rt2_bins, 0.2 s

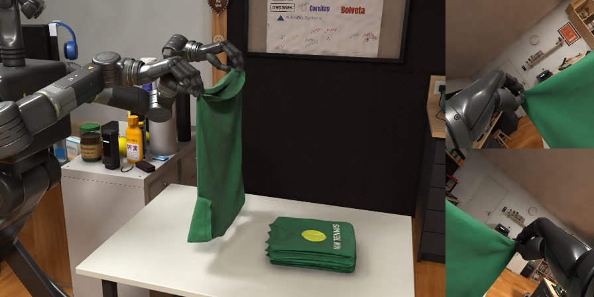R 588 -74 1277, 75 10 -65, 65 8 76, 0, tips 16 46 121, 20 57 126, 4 53 124, -12 50 122, -28 52 110. L 590 241 1277, 75 -10 -66, -65 9 -75, 0, tips 17 -46 121, 23 -58 126, 4 -56 125, -12 -51 122, -28 -53 109. Base. Camera 1019 -1165 1531, -30 90 -32, 95 32 0

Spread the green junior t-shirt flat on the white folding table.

0 134 129 142 129 124 129 255 128 128 128 128 128 128 128 128 128 128 128 128 128 128 128 134 130 142 127 123 128 255 128 128 128 128 128 128 128 128 128 128 128 128 128 128 128 128 128 128
